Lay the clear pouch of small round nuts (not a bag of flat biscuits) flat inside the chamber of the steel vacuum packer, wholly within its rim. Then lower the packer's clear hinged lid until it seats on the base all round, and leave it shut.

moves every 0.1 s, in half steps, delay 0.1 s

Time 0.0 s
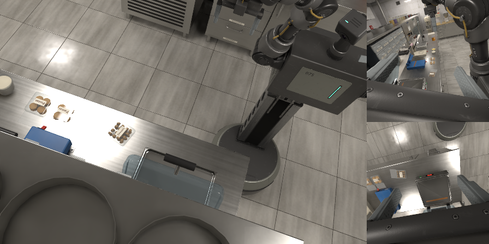C561 R564678433500600500595500468110e628656448 L662670397403512522525544586110e754706348

hold
R496504502503498500500
R490510503507496498500
R479520507515492494500
R470532509525488491500
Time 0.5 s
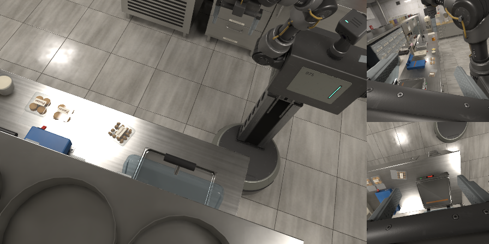C561 R563679434501600503595500470110e628656447 L662670397403512522525544586110e754706348

R458540510532484489500
R454544510534482489500
R451546510534482489500
R451548510534482489500
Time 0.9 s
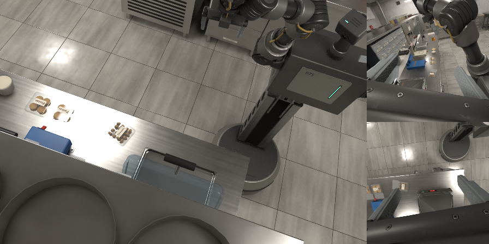C561 R554687436507597525598498481110e622660437 L662670397403512522525544586110e754706348

R449552510536480490500
R446558511536478490500
R441564507535476492500
R438574504532476492500
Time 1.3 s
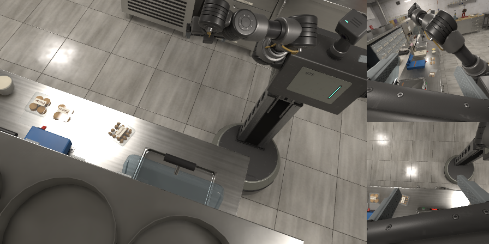C561 R544698438508587549600494494110e614668423 L662670397403512522525544586110e754706348

R435584502529474495500
R435592502527474496500
R434598499524472499500
R437600496518472499500
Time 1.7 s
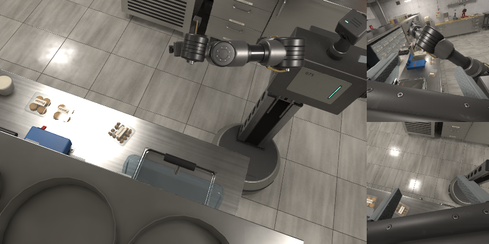C561 R530715438502575567599489510110e607678412 L662670397403512522525544586110e754706348

R439602493514474501500
R443606491512476502500
R445606489509476502500
R444606486503476502500
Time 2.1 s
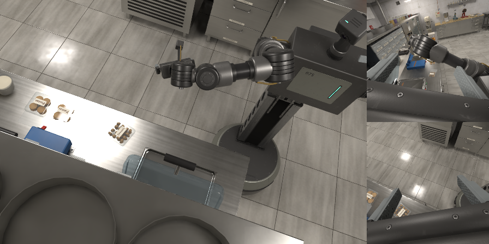C561 R518737437489567573596487526110e601686405 L662670397403512522525544586110e754706348

R446608485500476503500
R447608483500476503500e465544480
R448608485499478502500
R448610482496478502500
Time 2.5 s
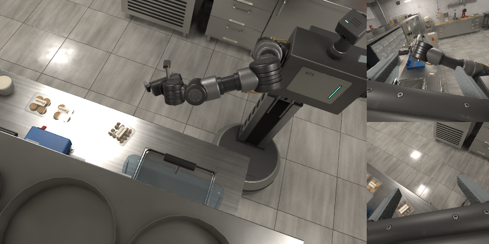C561 R507758434477565572590487541110e594695401 L662670397403512522525544586110e754706348

R448610482495478503500
R449610480493478502500
R449610480492480501500
R449610480492480501500
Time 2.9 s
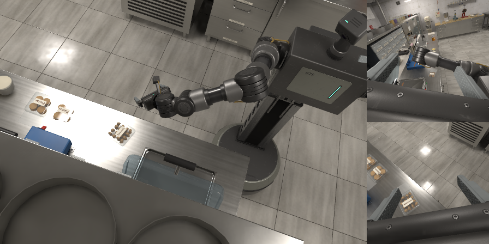C561 R497781431466567566583489554110e585705398 L662670397403512522525544586110e754706348

R449610480492478501500
R449610477490478500500e461574495
R449610477490478500500e464584494
R451610479488480498500e462586500
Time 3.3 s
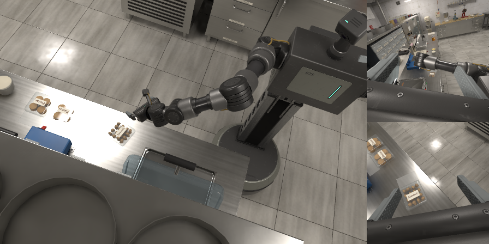C561 R486804427458571557575492566110e575719397 L662670397403512522525544586110e754706348

R449610480487480500500e460582509
R448610479486478499500e458588515
R449608480487478497500e462588519
R452600483487480497500e463590524
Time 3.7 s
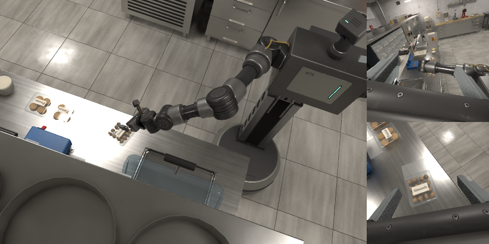C561 R476826423452575545564496576110e567738398 L662670397403512522525544586110e754706348

R462584483490484497500
R473558486493486499500
R485532490494492501500
R495512496
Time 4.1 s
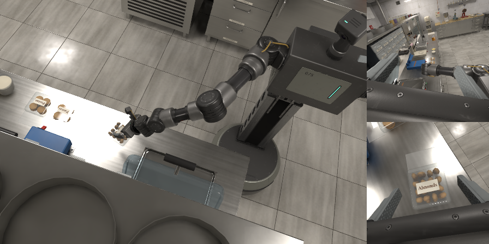C561 R469842420449578535556499583110e561753403 L662670397403512522525544586110e754706348

hold
hold
hold
R490512503502500497500
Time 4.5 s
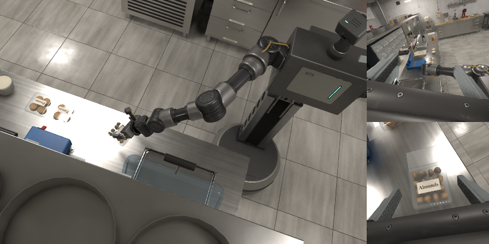C561 R469842420449579534556500583110e560754404 L662670397403512522525544586110e754706348

R479526507508498493500e479544527
R470542509512498492500
R467548509512500492500
R475544509509500495500
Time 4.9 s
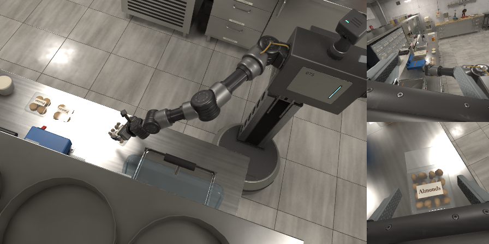C561 R465848421452579539555493583110e556761409 L662670397403512522525544586110e754706348

R489532504
R502518504
R508506509499500502500
R510506510493500505500
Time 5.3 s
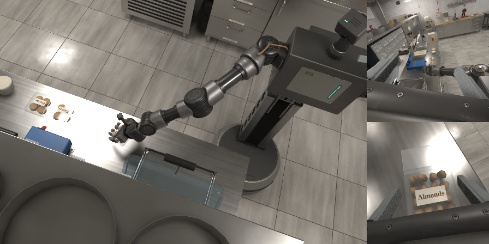C561 R463854423453578541555489583110e551770417 L662670397403512522525544586110e754706348

R507510508488500508500e517498475
R505514507487500507500e518504481
R505516507491500505500
R504524508493500502500
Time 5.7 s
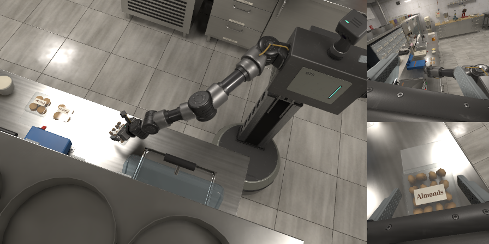C561 R464856424449579535555498584110e555769412 L663670397403512522525544586110e754706348

R501522508
R499518504
R502512501
hold
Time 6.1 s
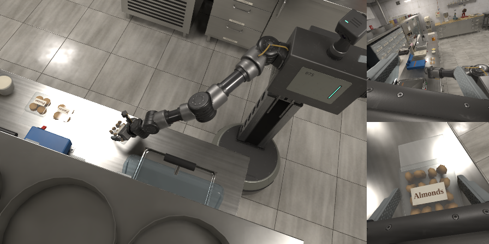C561 R464860425449579534555500583110e555772413 L662670397403512522525544586110e754706348

R500502500
hold
R500500500500500500497
hold
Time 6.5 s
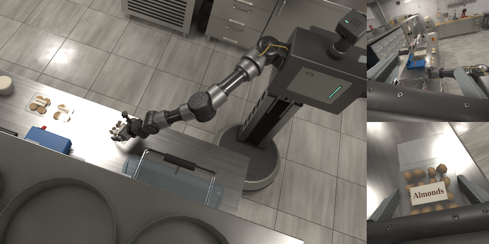C561 R465860425449579534555500583110e555772413 L662670397403512522525544586110e754706348

hold
R500500500500500500497
R500500500500500500497
hold
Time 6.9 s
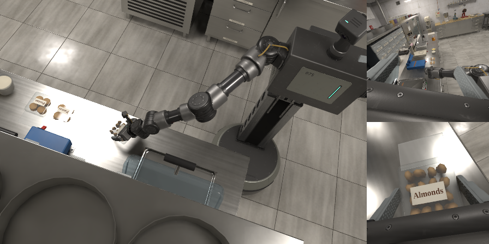C561 R465860425449579534555500584106e555772413 L662670397403512522525544586110e754706348

R500500500500500500497
hold
R500500500500500500497
hold
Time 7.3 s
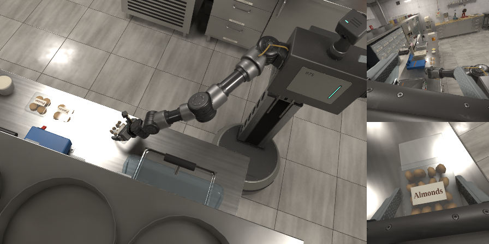C561 R465860425449579534555500584103e555772413 L662670397403512522525544586110e754706348

R500500500500500500497
R500498500
R500484500500500500497
R500466500
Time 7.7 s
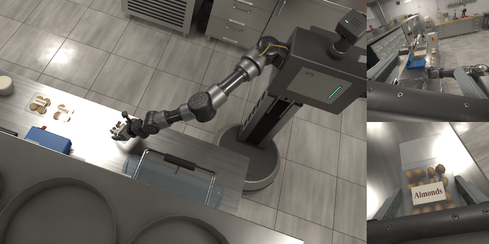C561 R465860425449579534555500584100e555772413 L662670397403512522525544586110e754706348

R500436500500500500497
R502412501500500500497
R503392500502500501497
R504388498502500501497
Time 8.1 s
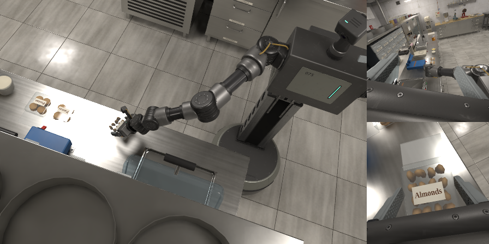C561 R465847425449579533555500584097e557763408 L662670397403512522525544586110e754706348

R506386489500496500497
R511390483500490500497
R523404465500478500497
R533426449502470501497
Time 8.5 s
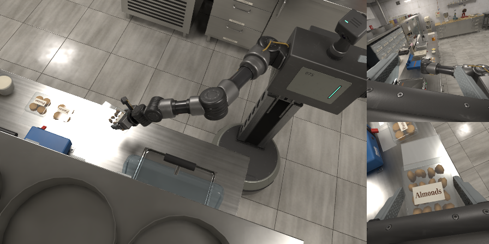C561 R466824422447579531550500586094e562746402 L662670397403512522525544586110e754706348

R543454437502464501497
R545480434501462498497
R543496432500462500497
R542502434500462500497
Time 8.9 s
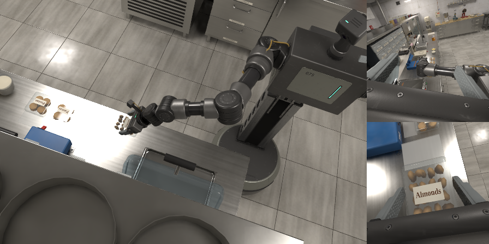C561 R475816410441579516527500596092e573739394 L662670397403512522525544586110e754706348

R544504435500462500497
R545502436500460500497e542494480
R547502435500460500497e539490483
R548500433500460500497e535492485
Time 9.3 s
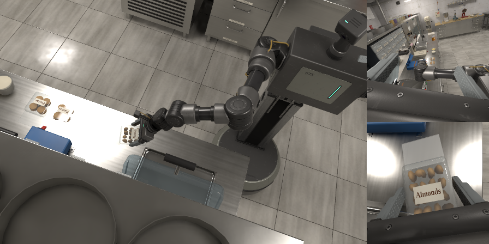C561 R484817396438579499499500600091e583738389 L662670397403512522525544586110e754706348

R548502433500462500500
R547502435500462500497
R547504435500460500500
R548502433500460500497
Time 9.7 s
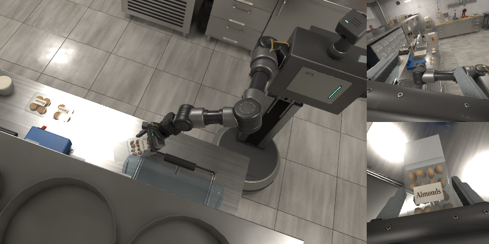C561 R493817383441579483472500596089e590738386 L662670397403512522525544586110e754706348

R549502435500460500500
R549500435498462499497
R548500436498462499500
R549502435500460500497
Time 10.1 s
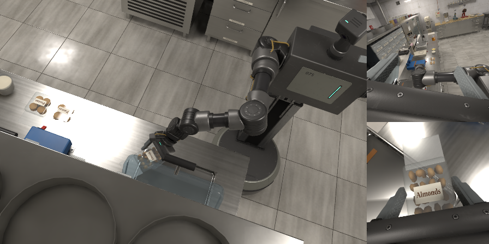C561 R503818369448579467447500584089e595738384 L662670397403512522525544586110e754706348

R549502435500460500500
R549502435500460500497
R548500436500462500500
R550502437498460499500
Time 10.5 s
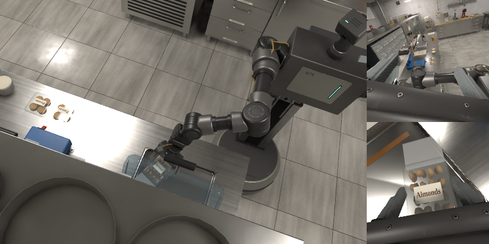C561 R513819356459579454425499566088e598738383 L662670397403512522525544586110e754706348

R551500439498460499500
R551502439500462500500e497498500
R547512440500464500500
R540522450498468499500
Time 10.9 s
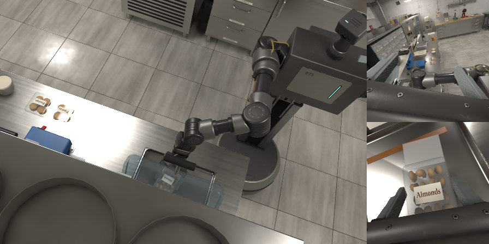C561 R524819343473579445410499543088e599739383 L662670397403512522525544586110e754706348

R526536470498480499500
R510544490
R503540500
R499528502500500500500
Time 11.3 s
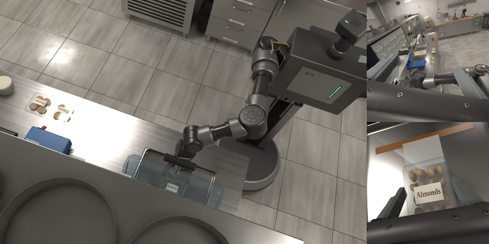C561 R528827338480579442405500532088e597744383 L662670397403512522525544586110e754706348

R500514500
hold
hold
hold
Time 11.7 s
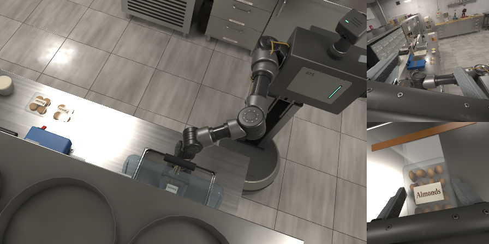C561 R528829338480579442405500532088e597746383 L662670397403512522525544586110e754706348

R499504502500500500522
hold
hold
hold
R500500500
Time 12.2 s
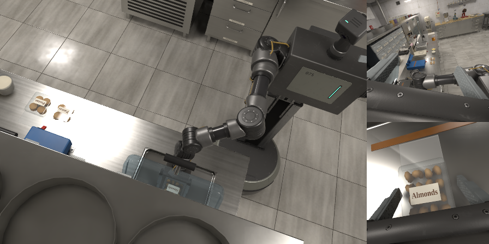C561 R528830338481579442405501532110e596747383 L662670397403512522525544586110e754706348

R502488504
R502470507
R503440512
R505416519498504496500
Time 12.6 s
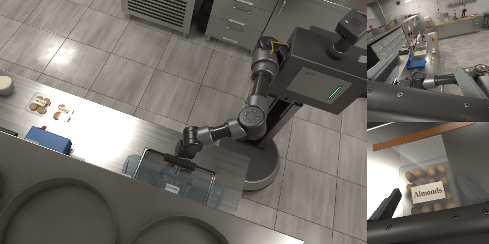C561 R528827338480579442405500532110e597745383 L662670397403512522525544586110e754706348

R505404519494512488500
R500402516491518480460
R497410510489522476460
R495418509488524473460
